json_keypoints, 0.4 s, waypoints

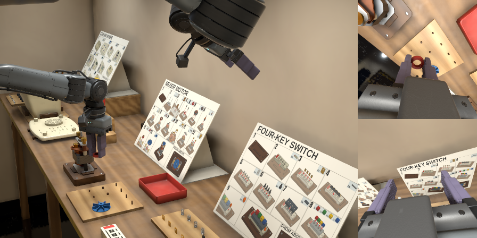R 471 -281 476, 74 -15 -65, -28 -95 -9, 94. L 340 202 139, 0 0 -100, 40 -92 0, 26. Base. Camera -417 -1061 720, 63 72 -31, 75 -66 0
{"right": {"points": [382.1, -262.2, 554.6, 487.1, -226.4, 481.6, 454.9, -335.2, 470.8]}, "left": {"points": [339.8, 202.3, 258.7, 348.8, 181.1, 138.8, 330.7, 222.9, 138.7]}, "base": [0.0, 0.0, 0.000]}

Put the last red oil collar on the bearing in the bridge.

{"right": {"points": [382.2, -262.5, 554.7, 487.2, -226.7, 481.7, 454.9, -335.5, 470.9]}, "left": {"points": [357.6, 289.8, 302.5, 371.5, 279.4, 182.4, 342.3, 300.1, 182.6]}}
